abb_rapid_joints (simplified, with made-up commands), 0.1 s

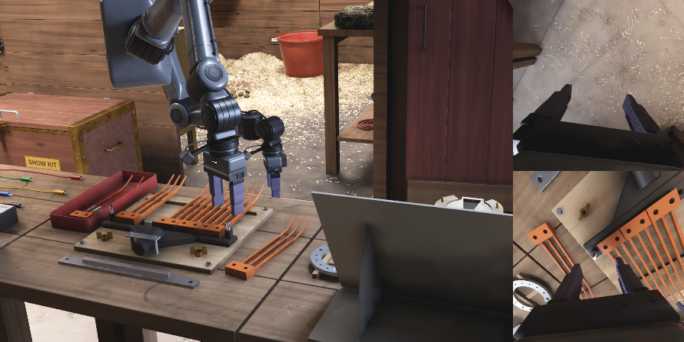R joints -32 135 -66 89 18 38 85, 201 -755 952, 0 1 -100, -55 84 1, 60. L joints 10 -9 -41 81 -5 -94 47, 385 -72 699, 0 0 -100, 0 100 0, 94. Torso joints 396. Base. Camera 143 -2182 1561, 8 93 -35, 99 -11 -6
T_ROB_R: MoveAbsJ [-32.2,134.9,-66.2,89.1,18.2,37.9,85.0], v10, fine, tool0;
T_ROB_R: g_MoveTo 60.3;
T_ROB_L: MoveAbsJ [9.7,-8.9,-40.9,80.6,-5.2,-93.7,46.8], v10, fine, tool0;
T_ROB_L: g_MoveTo 94.0;
Set_torso [395.9];
Set_base [0.0,0.0,0.0];

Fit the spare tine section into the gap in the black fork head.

T_ROB_R: MoveAbsJ [-37.6,131.9,-59.0,78.6,17.4,42.8,81.3], v500, fine, tool0;
T_ROB_L: MoveAbsJ [9.7,-8.9,-40.8,80.6,-5.2,-93.7,46.8], v10, fine, tool0;
Set_base [0.1,-0.1,0.0];
